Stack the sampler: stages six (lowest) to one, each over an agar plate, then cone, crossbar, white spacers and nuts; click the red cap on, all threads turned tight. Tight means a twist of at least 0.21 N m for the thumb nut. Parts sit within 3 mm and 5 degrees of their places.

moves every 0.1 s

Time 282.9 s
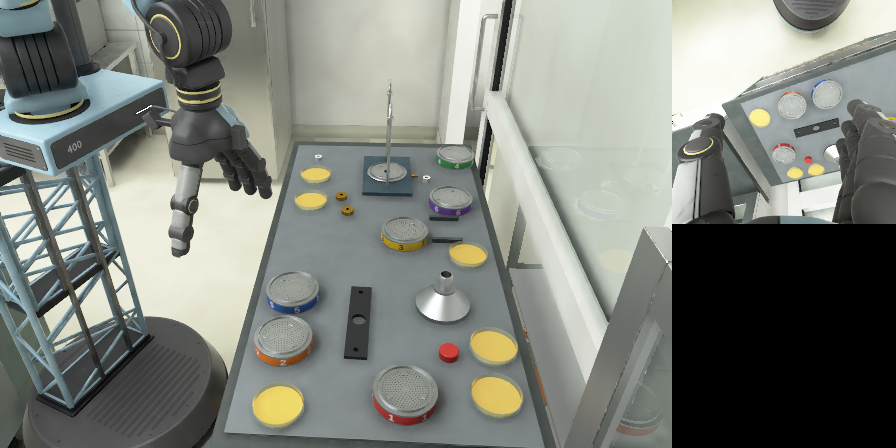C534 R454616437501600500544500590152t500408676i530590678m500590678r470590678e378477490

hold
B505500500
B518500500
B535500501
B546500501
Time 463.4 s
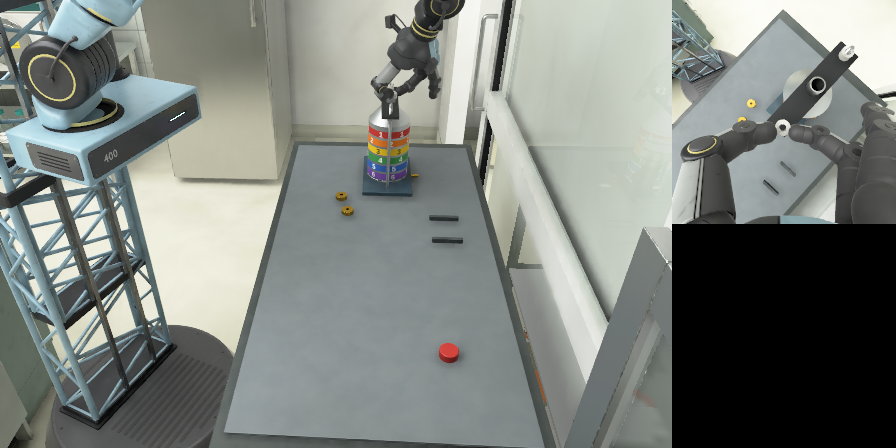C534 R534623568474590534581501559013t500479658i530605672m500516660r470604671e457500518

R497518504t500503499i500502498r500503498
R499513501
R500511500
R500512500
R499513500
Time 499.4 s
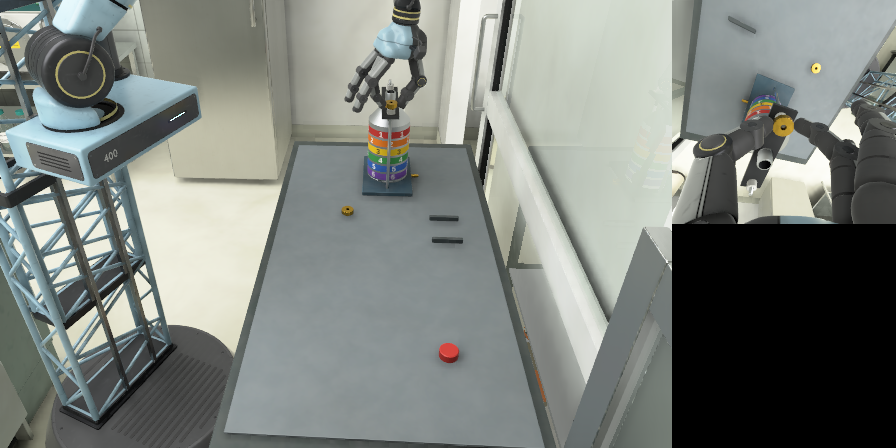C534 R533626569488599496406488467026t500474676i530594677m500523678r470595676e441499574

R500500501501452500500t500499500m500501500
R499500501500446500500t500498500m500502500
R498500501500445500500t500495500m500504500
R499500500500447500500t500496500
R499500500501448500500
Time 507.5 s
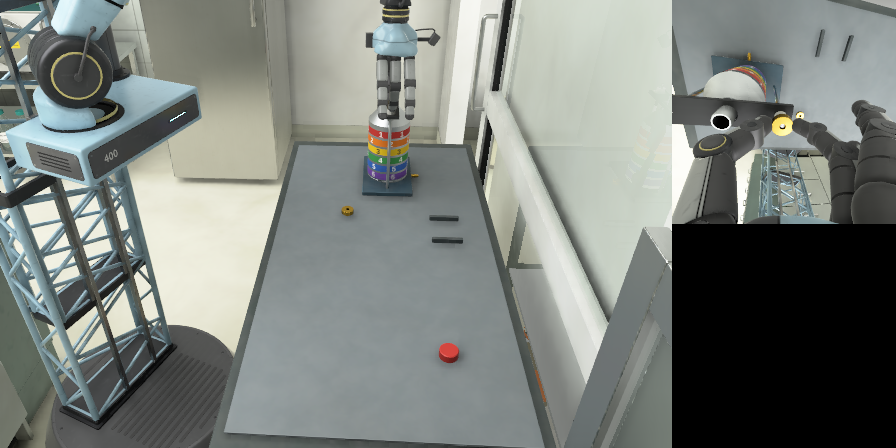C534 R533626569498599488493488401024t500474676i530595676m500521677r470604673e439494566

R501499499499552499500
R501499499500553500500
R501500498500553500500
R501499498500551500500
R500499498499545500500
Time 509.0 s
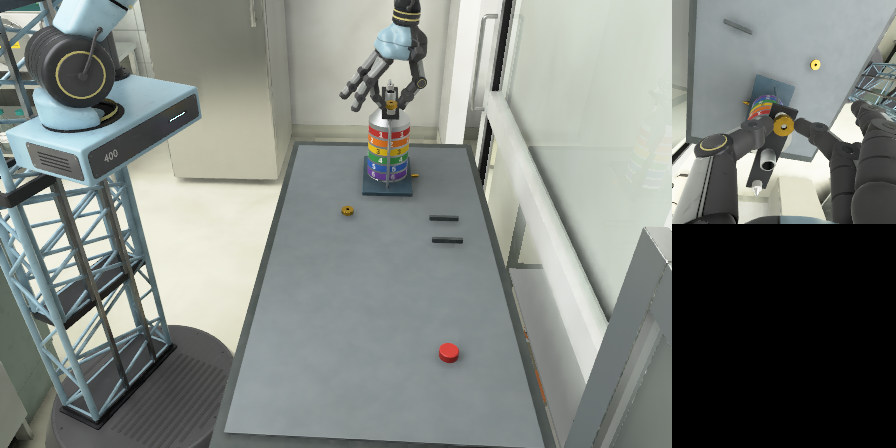C534 R533626569488599498404488476026t500474676i530594676m500523678r470608670e441500575

R499500500500465500500t500499499m500501499
R499500501500454501500t500499500
R499500500500448501500t500496500m500503500
R499500500501447501500t500496500
R499500500501449500500m500503500
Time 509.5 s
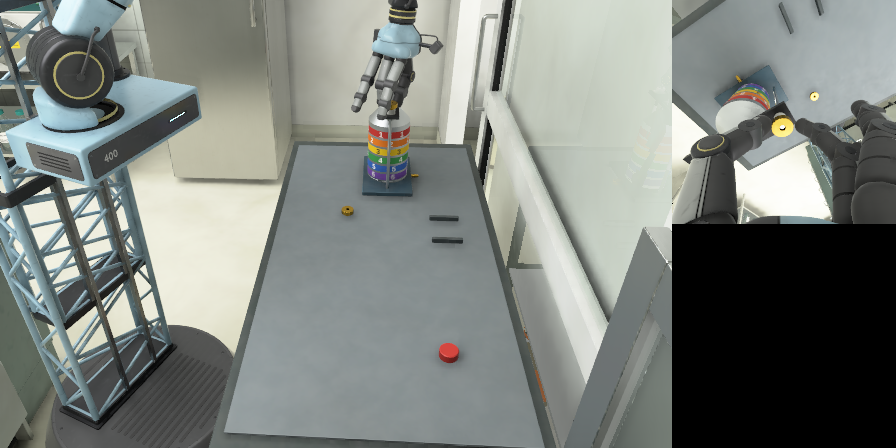C534 R533626569493599490450488414032t500471676i530594676m500526678r470608670e440496570

R499499500501451500500t500499500
R499500501500459500500i500513494m500502500r500507495
R499499501500469500500i500517491r500511491
R499500500500481500500i500517490r500510492
R499500500500492500500i500516489r500509493
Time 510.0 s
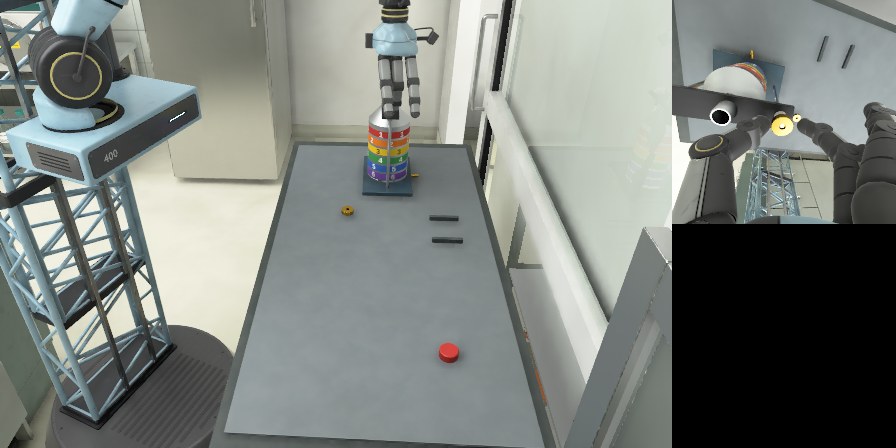C534 R533626569501599488513488402035t500469676i530609669m500528678r470614666e438492563

Ri500514489r500508493
Ri500510492r500509493
Ri500506495r500507494
Rt500504500m500497500
R501500501t500505500m500496500
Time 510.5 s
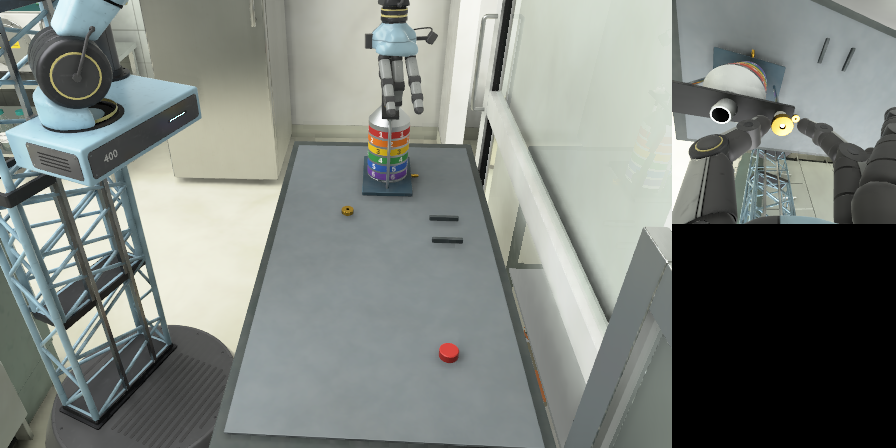C534 R533626569501599488515488402034t500470676i530624657m500528678r470623659e438492563

Rm500496500r500502498
Rt500505500m500496500
Rt500499500m500496500
Rt500499500m500496500
Rt500506498i500499501m500492497r500501499
Rt500519493i500495504m500476490r500499501
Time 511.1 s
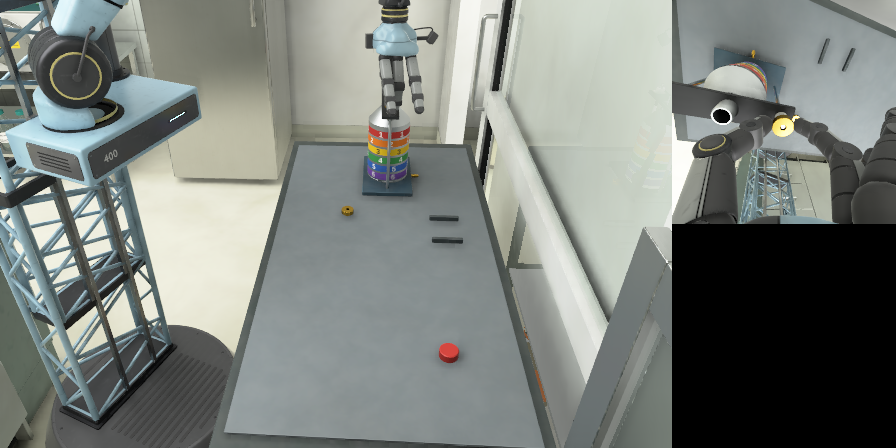C534 R533626570501599488514488402025t500473676i530625657m500522678r470622659e438492563

Rt500529488i500493506m500462481r500495504
Rt500530487i500493506m500459478r500492506
Ri500492506r500491507
Rt500529487i500492506r500492506
R500499500500503500500i500492506r500492505
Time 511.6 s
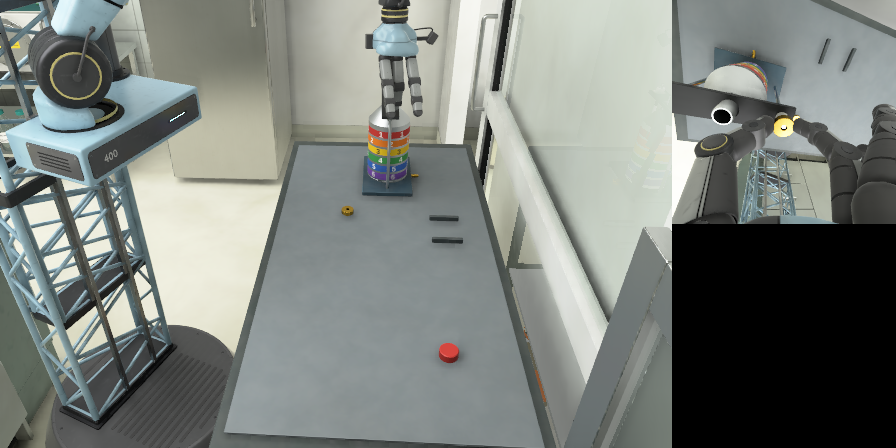C534 R533626570501599488514488402021t500476675i530614666m500521677r470612667e438492563

R500499500500515500500i500492505m500459477r500494504
R500500499500527500500i500492505r500495503
R500501500499533500500i500495503r500494503
R500501499499534500500i500494503r500496502
R500500499500534500500r500496502
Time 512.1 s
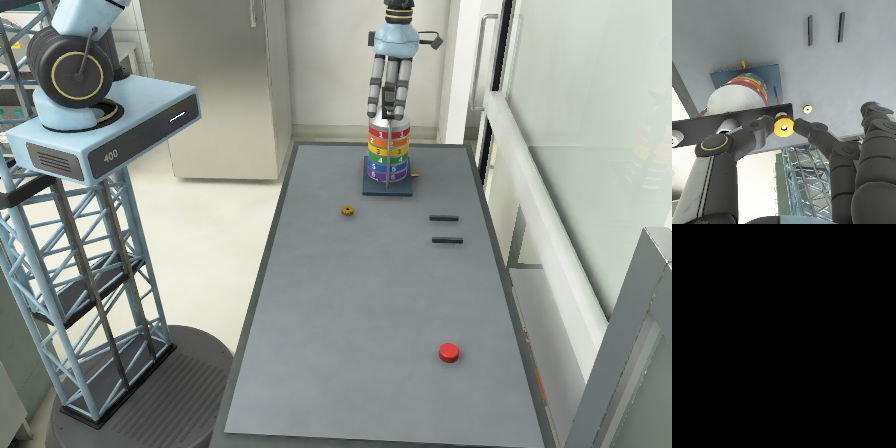C534 R533627570496599489471488405021t500477675i530604672m500521677r470602673e440495568

R500500500500534500500i500496502r500495502
R500501500499534500500i500496502m500458477
R500500500499533500500t500528487i500496502r500496502
R500500500500529500500r500496502
R500500500500524500500
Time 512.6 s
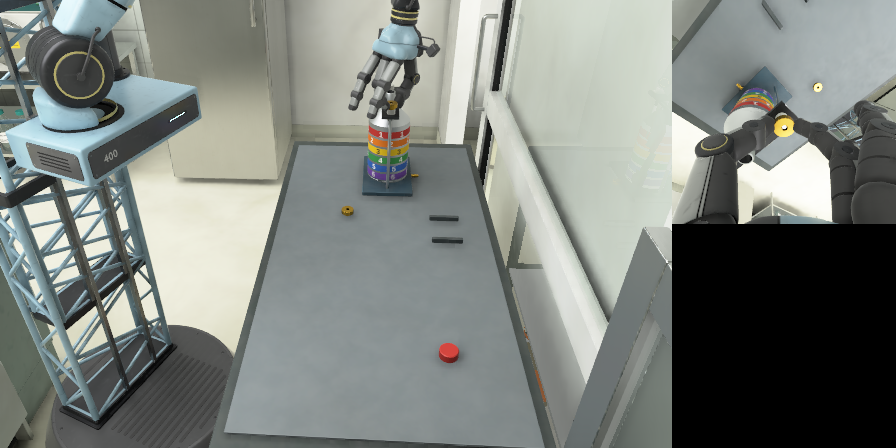C534 R533627569490599493423488437021t500477675i530597675m500521677r470597676e441498572

R500500500500520500500i500498501
R499500501499518500500
R499500501500515500500
R499500502500511500500
hold
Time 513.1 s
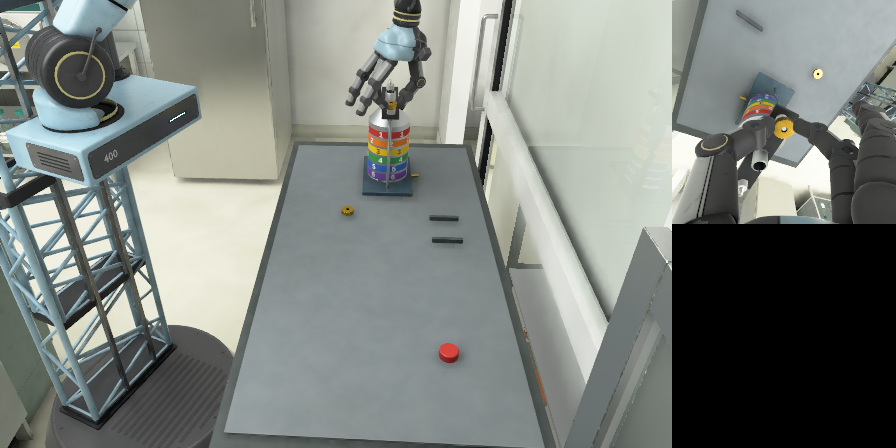C534 R533627569489599496408488462020t500477675i530596676m500521677r470595677e441500574

hold
Rt500526489m500460479
R499499503500499500500t500513496m500479492
R498498502500497500500t500499500m500499500
R498498502500493500500m500501500
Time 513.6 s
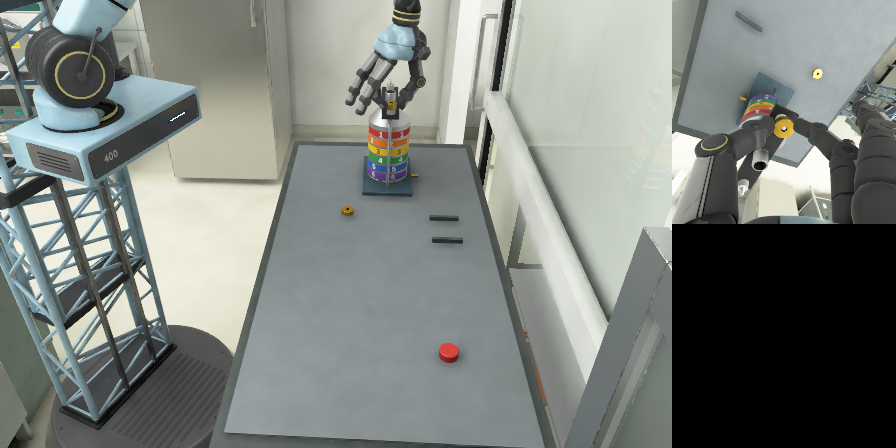C534 R533626569489599496409488461023t500475675i530596676m500522678r470595677e441499574

R498499502500490500500
R499499502500485500500t500500499
R499499501500481501500t500500499m500500499
R499499500500483501500t500497499m500503499
R500500499500487500500
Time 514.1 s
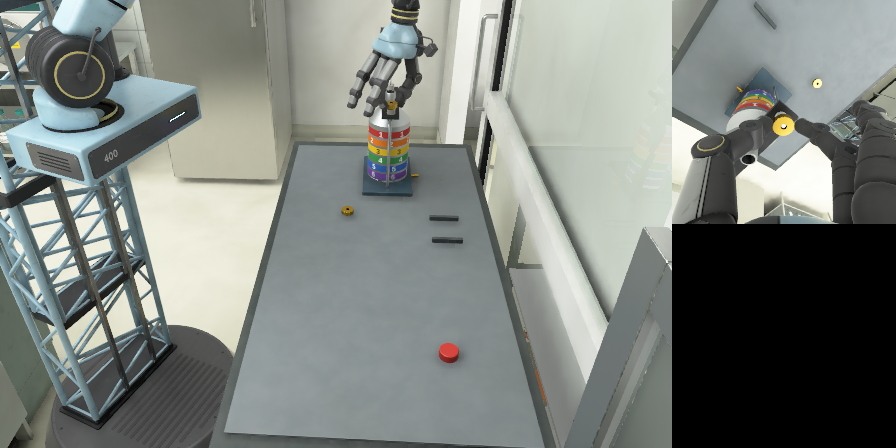C534 R533626569490599493422487439029t500473675i530596676m500525677r470595677e441498573

Rt500497500
Ri500510495m500502501r500510495
Rt500499501i500517490r500517491
Rt500499501i500517490r500519489
R499499500t500499501i500521485m500499500r500522484
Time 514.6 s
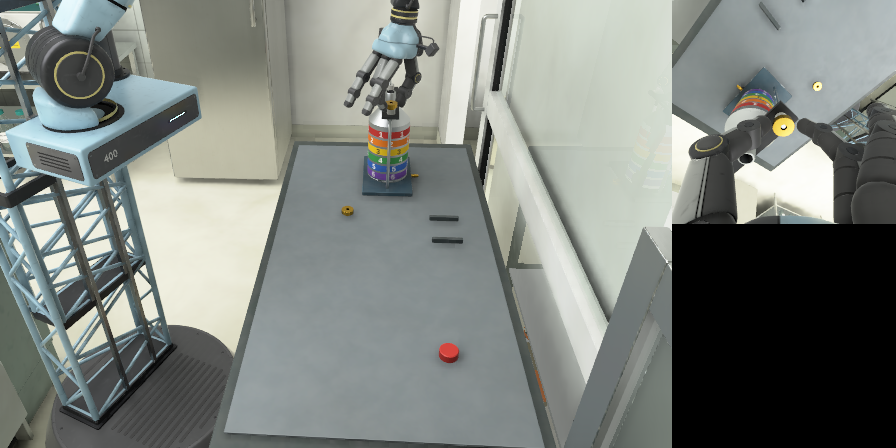C534 R533626569490599492424488436034t500470675i530612667m500528678r470612667e441498572

Rt500503501m500496500r500515488
Rm500495500
Rt500504500
Rt500505500m500496500
Rt500505500m500495500
Rt500505499m500493498
Rt500515494i500498501m500477490r500495505
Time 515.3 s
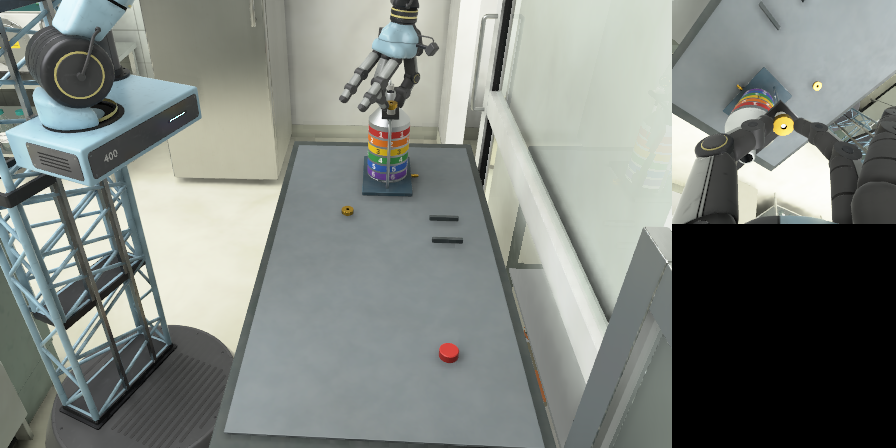C534 R533626569490599492424488436024t500475676i530623659m500522678r470624657e440498572

Rt500526488i500495504m500462480r500493506
Rt500529486i500492507m500458477r500493506
Rt500529487i500493505m500457477r500490508
Ri500495504r500494505
Ri500495503r500495503
Ri500494504r500497502
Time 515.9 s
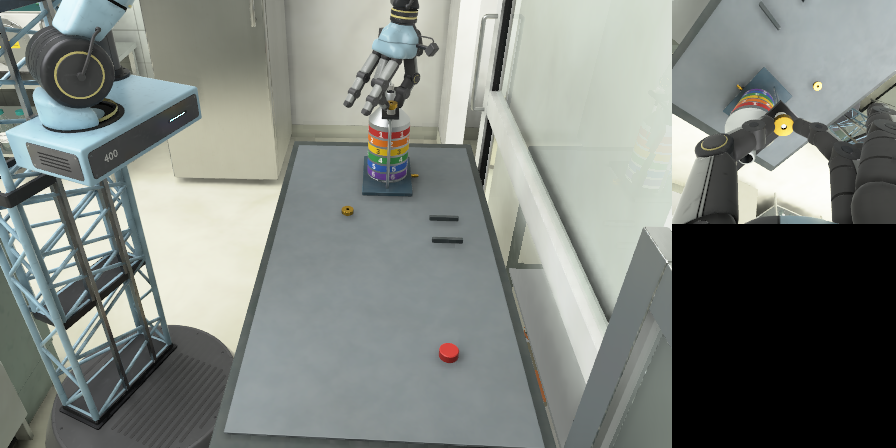C534 R533626569490599493424488436021t500476675i530609669m500521677r470609669e441498572

Rr500496502
Ri500495503r500495503
hold
Rr500495503
Ri500497501r500496502
hold
Ri500497501r500497501
Ri500495502r500497501
R499499499i500495502r500497501
Ri500495502r500496502
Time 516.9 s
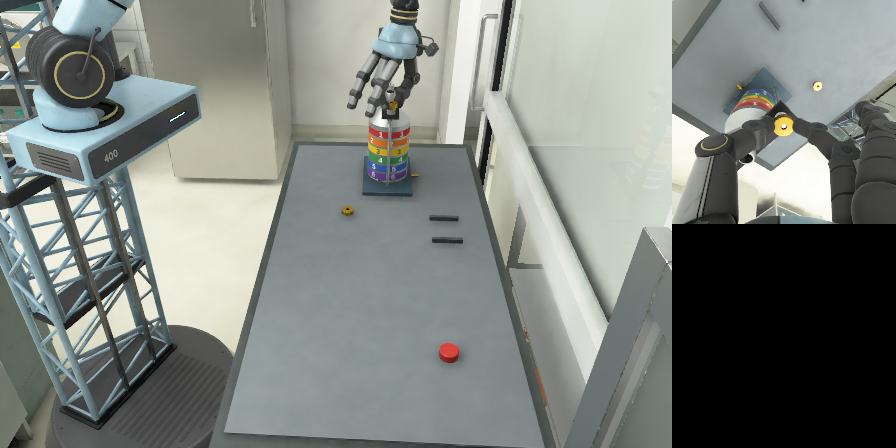C534 R533626569491599493424488436021t500476675i530596675m500521677r470597675e440498572

hold
hold
R499499499500510500500
R499500499500520500500
R499500499500517500500
hold
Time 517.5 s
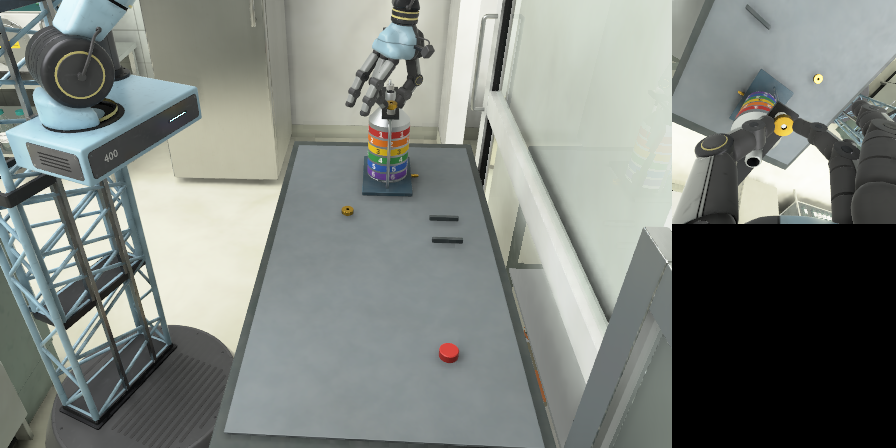C534 R533626569489599495414488450021t500476675i530595676m500521677r470595676e441499573

hold
R499500499500505500500
R499501499500509500500
R499501499500508500500
hold
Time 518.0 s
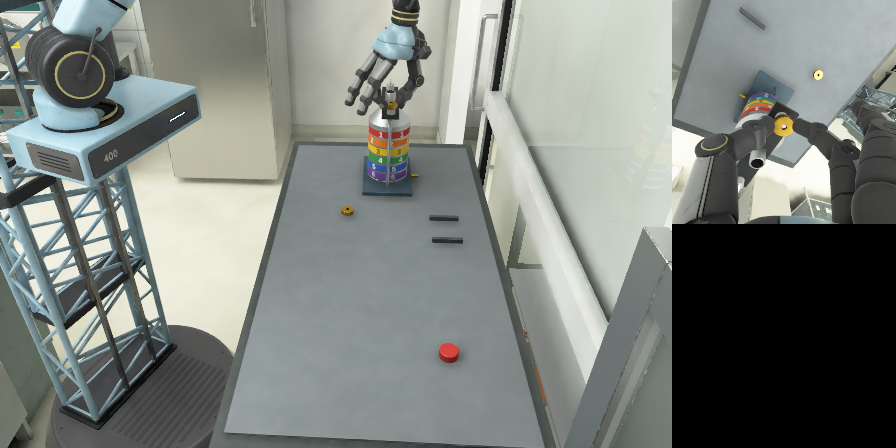C534 R533626569489599496410489458021t500476675i530595676m500521677r470595676e441499574

hold
Rt500522491m500467484r500499500
R499500499t500508497m500488496r500499500
Rt500499500m500500501r500501500
Rm500501500r500501500
R500500499
Rt500500499m500500499
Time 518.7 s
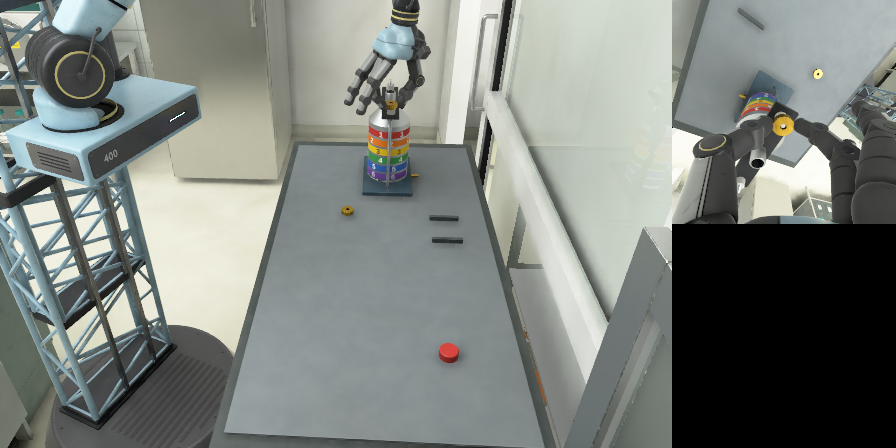C534 R533626569489599496410488458026t500474676i530595676m500523678r470596676e441499574

Rt500498500m500502500
Rt500493500i500510495m500507500r500509495
Rt500491500i500517491m500509500r500517491
Rt500493500i500517490m500506500r500521487
Rt500497500i500516489r500518487
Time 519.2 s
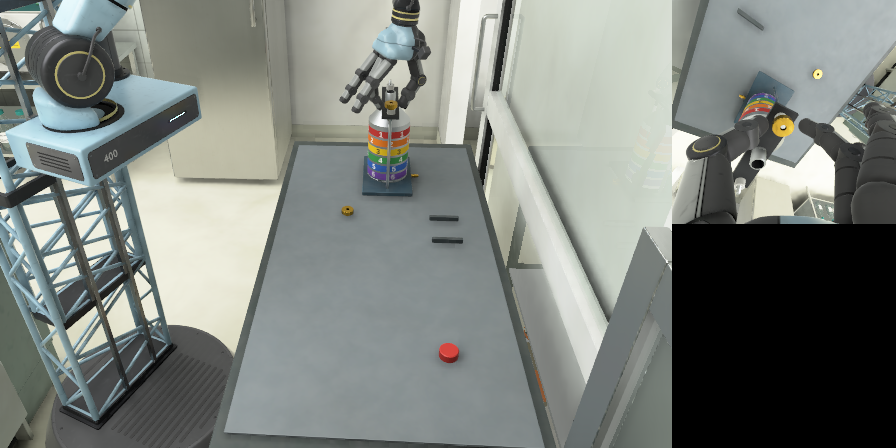C534 R533626569489599496410488459041t500466675i530609669m500531678r470612667e441499574

Ri500513490r500510491
Rt500501500i500510493r500510492
R500499500i500506495
R500497500i500503497
R500487500r500505496
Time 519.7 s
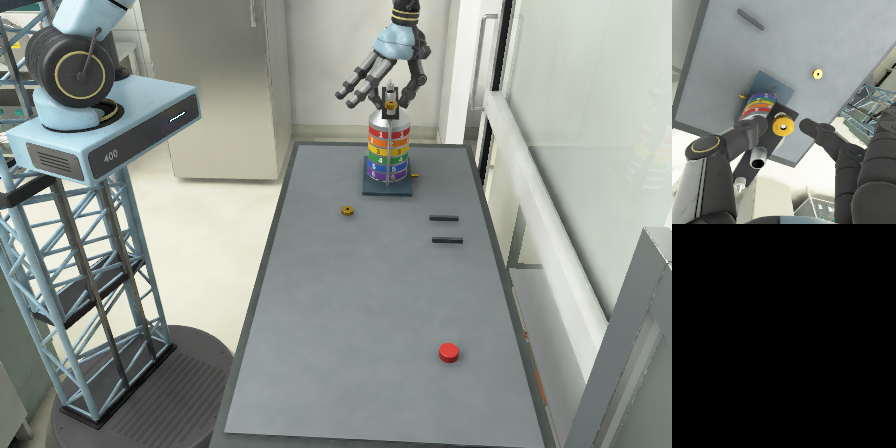C534 R533626569489599496410488459042t500466675i530621660m500531678r470622660e441499574

R499475499i500505496
R494462495500498500500i500505496
R490457490500494500500
R486472487501480500500i500503497
R484495486501466500500
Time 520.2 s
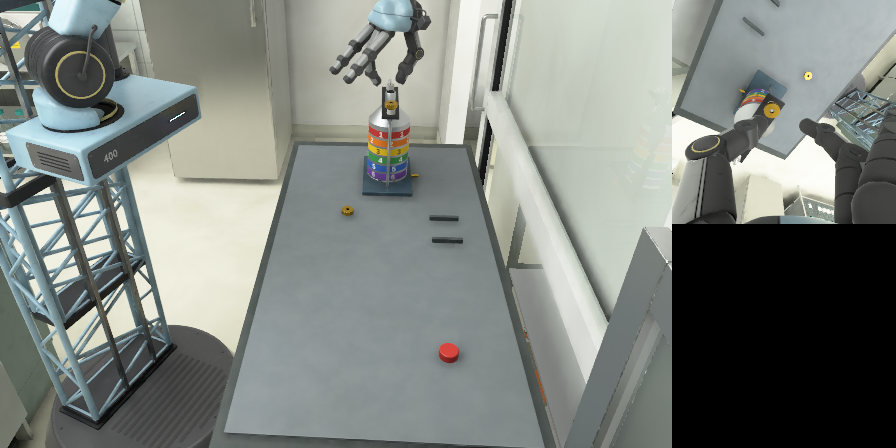C534 R529610566490599495415489448041t500466675i530624658m500531678r470625657e432490568

R484512486501459499500
R486515487501458499500
R485516487502458499500
R487517488502458500500
R487518488502458500500
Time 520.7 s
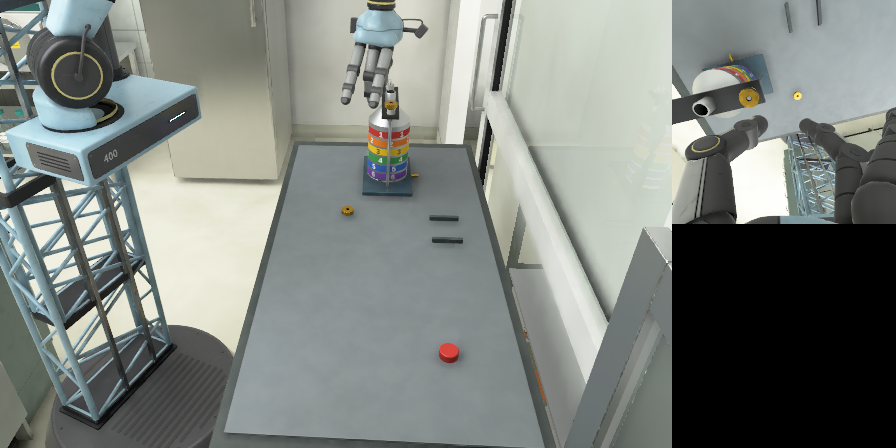C534 R522617559497600493474492404041t500466675i530625657m500531678r470625657e428484558

R487517489502458500500
R486517488502458500500
R487517488502458501500e500495482
R487517488502458501500e502497482
R488518488502458501500e503498481
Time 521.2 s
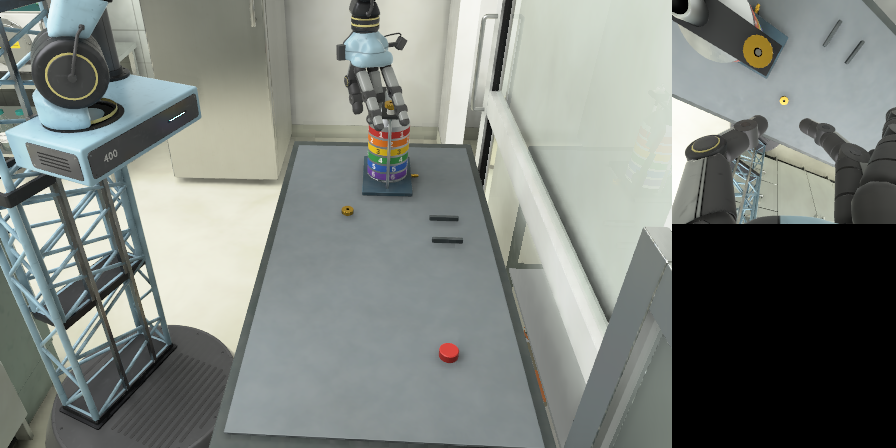C534 R515626553501600495548495412041t500466675i530625657m500531678r470625657e428481549

R488518488502458502500
R489518489502458502500
R490519490502458502500
R490521491502459502500
R491526491501463502500
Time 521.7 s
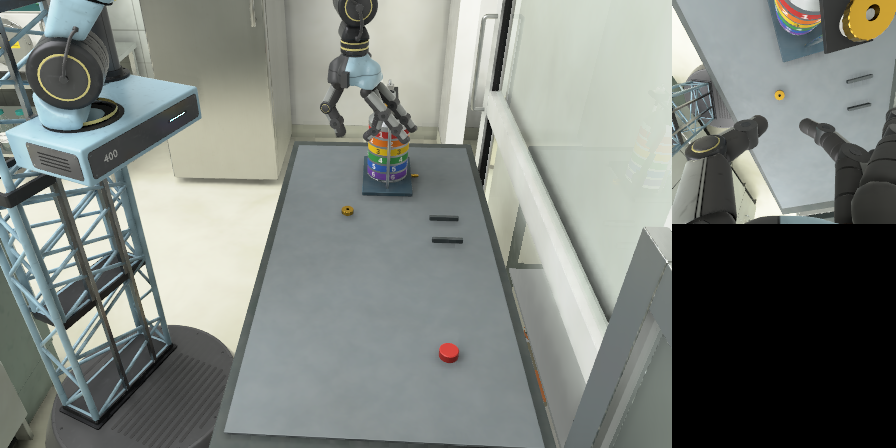C534 R510636548501600499595499470041t500466675i530625657m500531678r470625657e432482538

R491533491501469502500
R491545492501482501500
R493555493
R495560496500500500500
R498558499
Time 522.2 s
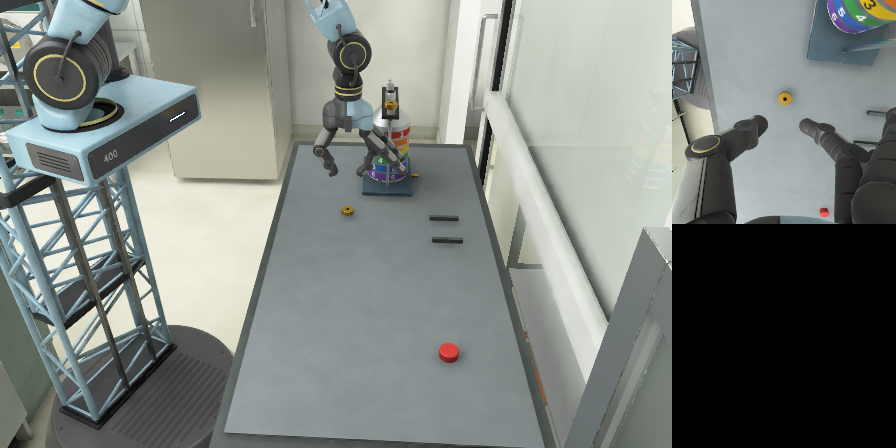C534 R506661544499600500600501498041t500466675i530625657m500531678r470625657e448493535

R499546500
R500532499
R500516500
hold
hold
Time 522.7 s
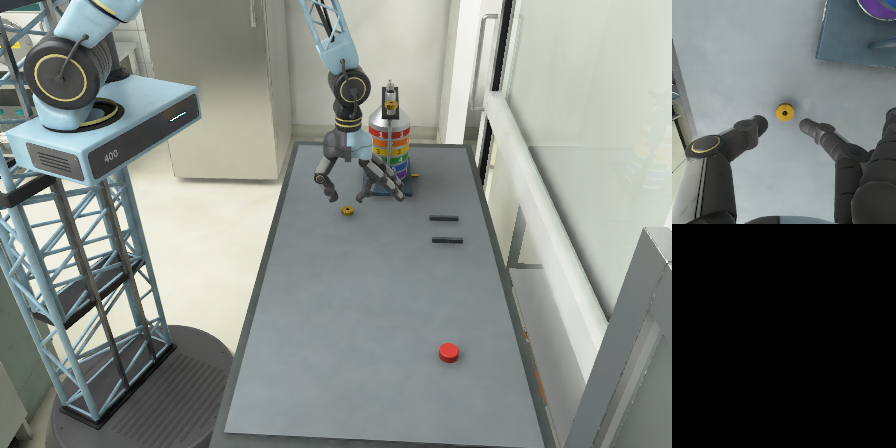C534 R506676545499600499600501498041t500466675i530625657m500531678r470625657e458502537

hold
R500510500
R501521501
R501523502
R500517501
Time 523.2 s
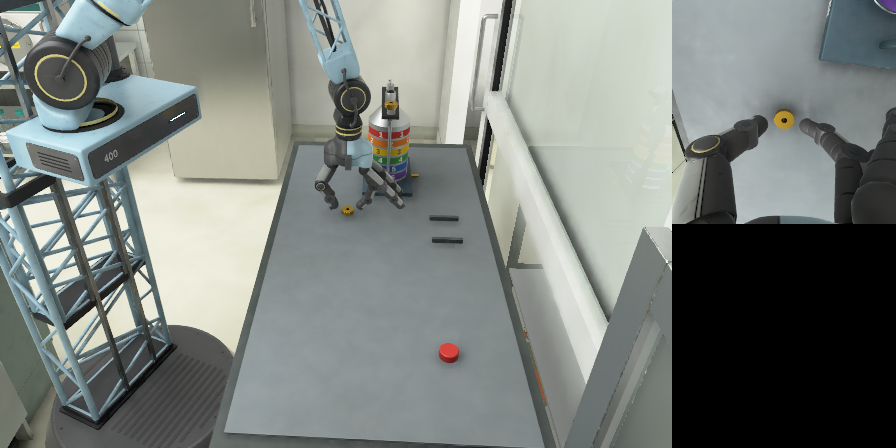C534 R507682545499600499600501498041t500466675i530625657m500531678r470625657e462507538

R499508500
hold
hold
hold
Rt500503500m500497500
Rt500506500m500494500
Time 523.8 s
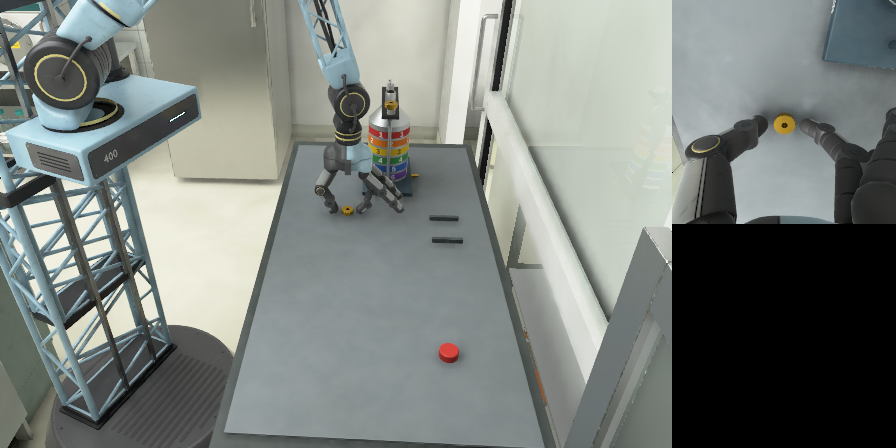C534 R506684545500600499600500498041t500467675i530625657m500531678r470625657e464508538

Rt500509500m500491500
Rt500511500m500490500
Rt500502500i500498502m500496499r500498501
Rt500503499i500493506m500493498r500495505
Rt500505498i500493506m500490496r500493506
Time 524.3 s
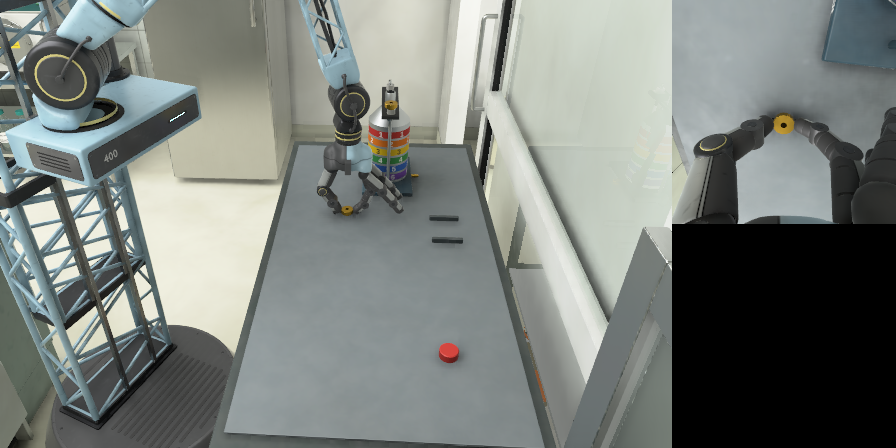C534 R506684545500600500600500498025t500474676i530623659m500523678r470623658e463508538

Ri500492506m500491497r500492506
R500495500t500508498i500492506m500490497r500492506
R500486500i500492506r500492506
R500471500i500492505r500492505
R500456500i500492505r500492505
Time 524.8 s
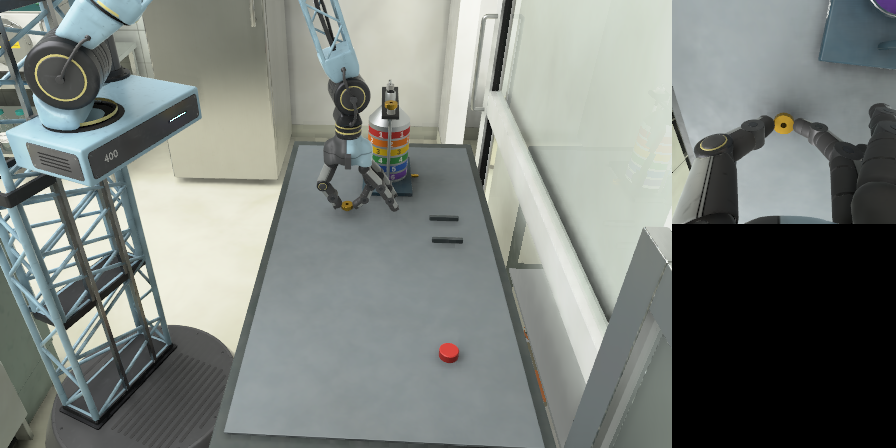C534 R506679545500600499600500498023t500475676i530611668m500522677r470611668e460504537

R500443500i500492505r500492505
R500437500i500492505m500489497r500492505
R501435499i500492505r500492505
R501435499
R501435501
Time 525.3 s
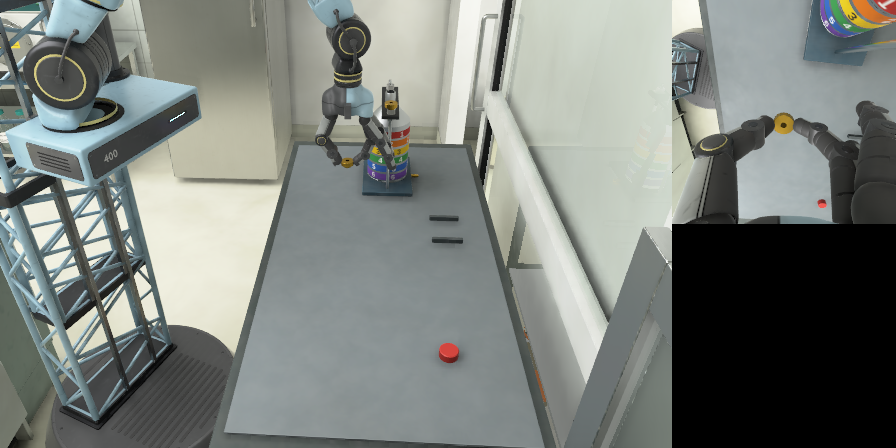C534 R506647545500600500600500498023t500475676i530599675m500522678r470599675e438486534

R502435505
R506437512500499501500
R510442520500498501500i500501499
R512452525500486501500
R512466526500467500500
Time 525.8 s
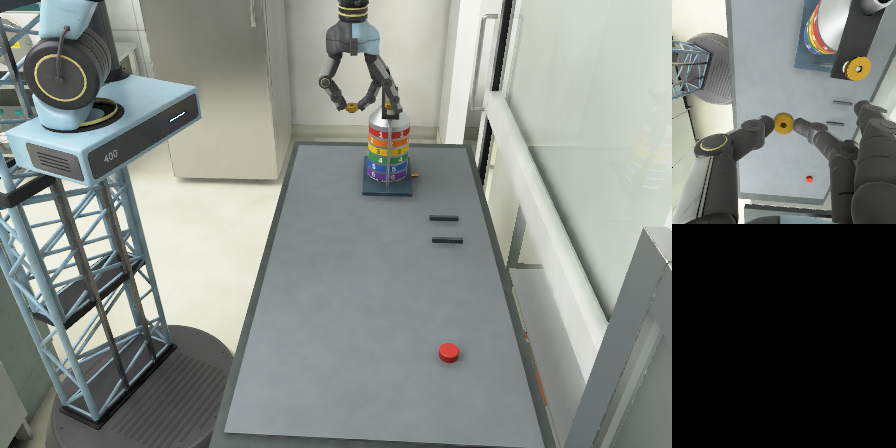C534 R509616552500600499600500506023t500475676i530598675m500522678r470598676e421476533

R512477525500454500500i500498501r500500499
R513484526500450501500
R513487529500449501500i500497501r500499500
R514490530501448500500r500497501
R514492530501447500500
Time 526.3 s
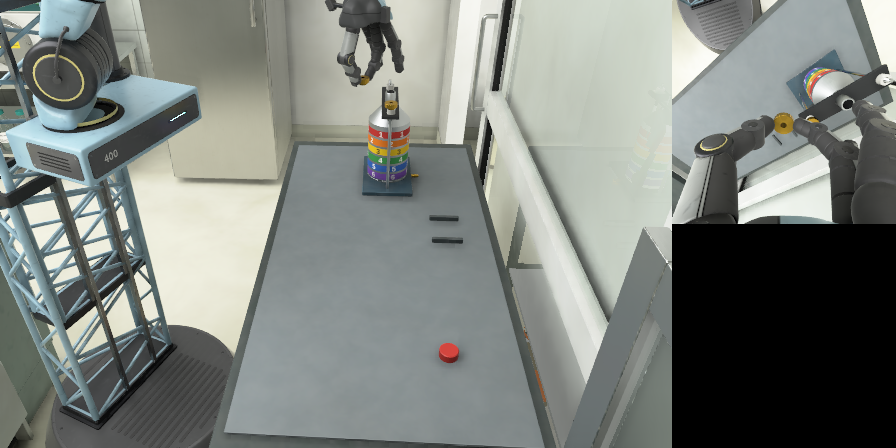C534 R515608565500600499566501575023t500475676i530596676m500522678r470597675e424477532

R514494531501447500500e517509501
R514496532501448500500
R514497532501448500500
R514496531500447500500
R515496531500447500500
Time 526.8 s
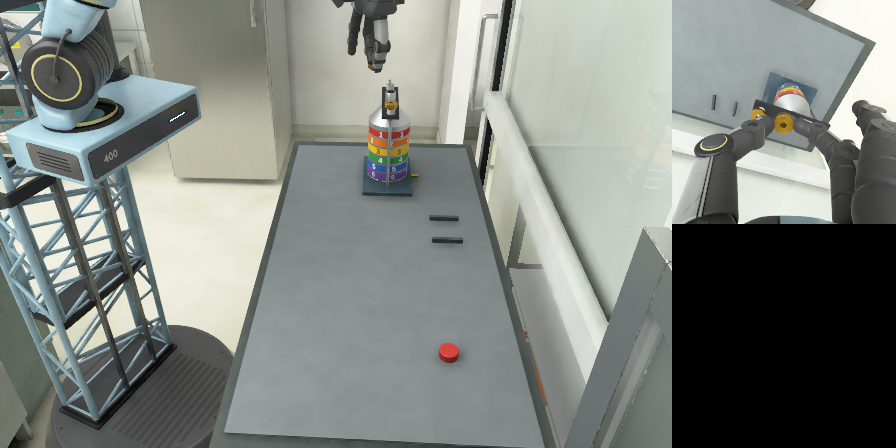C534 R523605582501600500468500595023t500475676i530595676m500522678r470595676e434483531

R514497532501447500500
R514497531501448500500
R514497530501449500500
R513498531501450500500
R513502530501450500500
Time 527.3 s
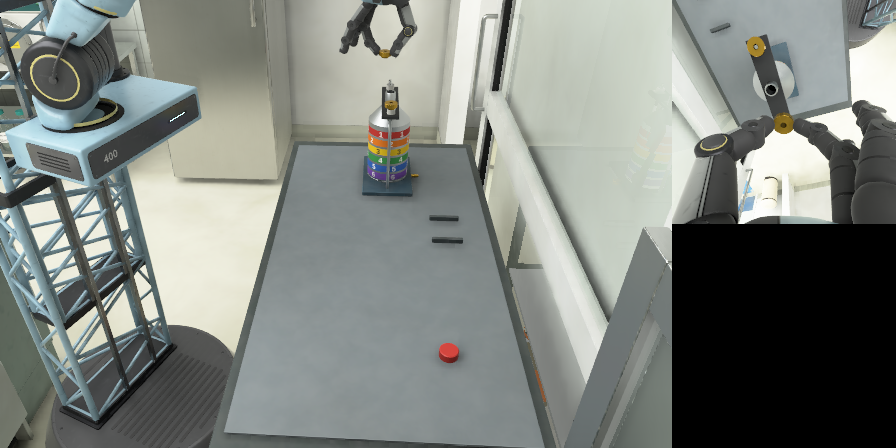C534 R531603599500600500405500531023t500475676i530595676m500522678r470595676e448493530

R512508526501450500500
R509517521501451500500
R506522514501457500500
R503519507501468499500
R500512502501480499500
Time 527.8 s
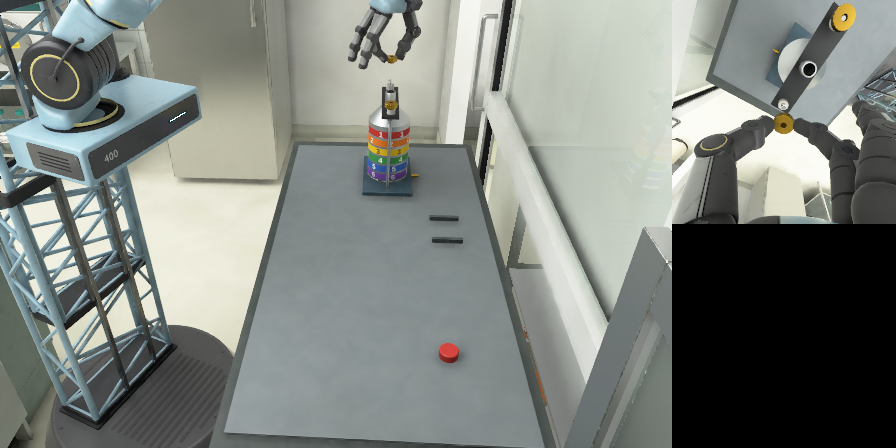C534 R535611608499600501411500454023t500475676i530595676m500522678r470595676e461504529

hold
hold
hold
R500509500
R500518500500500500500
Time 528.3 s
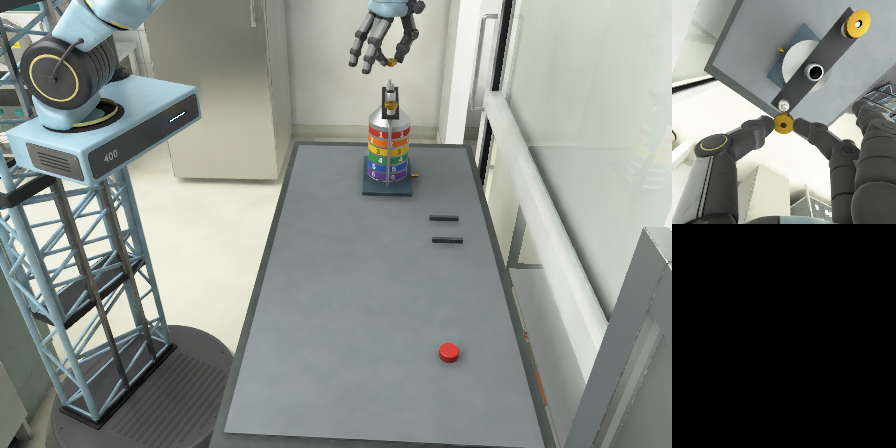C534 R535613608500600501415501448023t500475676i530595676m500522678r470595676e462505528

R500523500
R499520500
R498515499
R499510499
R500507500
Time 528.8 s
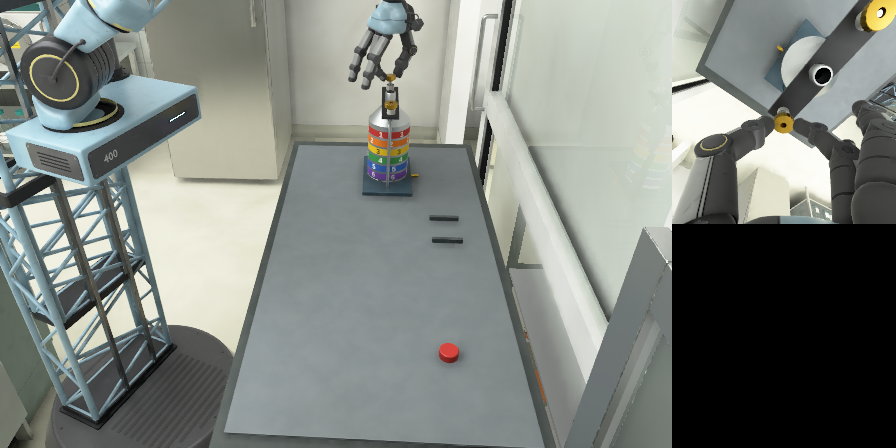C534 R535623608500600501415500448023t500475676i530595676m500522678r470595676e464509529

R500506500
hold
hold
R500502501499509502500
R500502501498520504500
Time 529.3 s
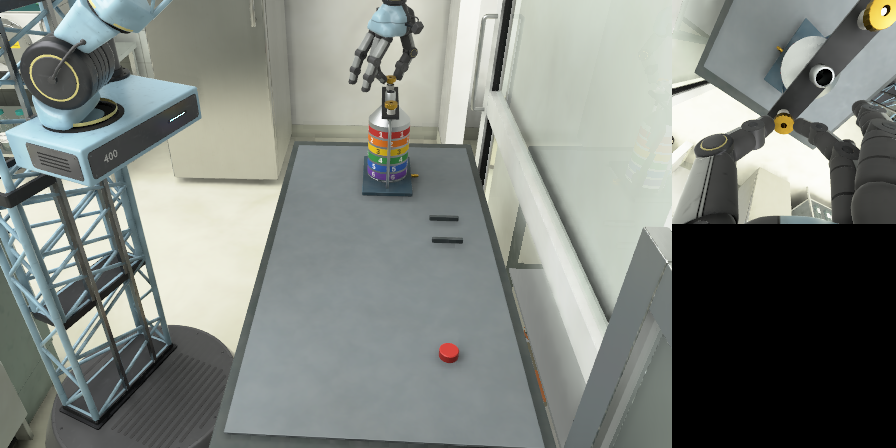C534 R535624608499600501413500451023t500476675i530595676m500522678r470595676e465509529

R500502501498535505500
R500501500498546506500
R500501500499552506500
R500501499500554506500
R499501499501554504500
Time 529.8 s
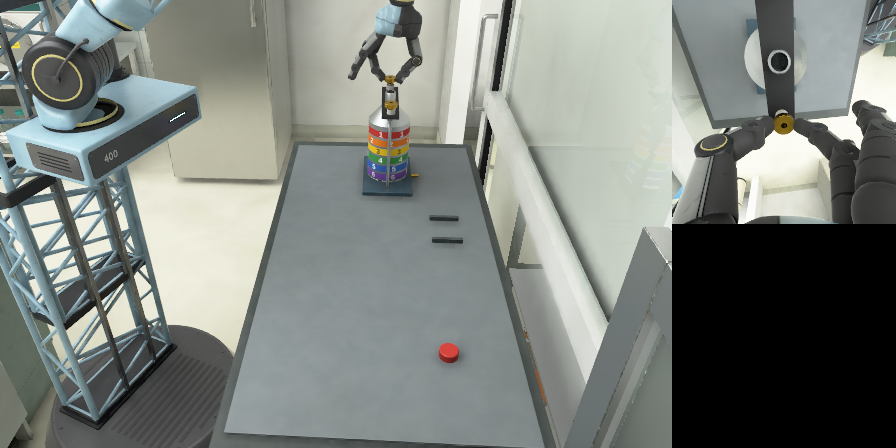C534 R535624608490599504404490527023t500476675i530595676m500522678r470595676e464509535

R499501499500553501500e486485510
R498500500500551500500
R498500500500549500500
R499501500500548500500
R499501500500547500500
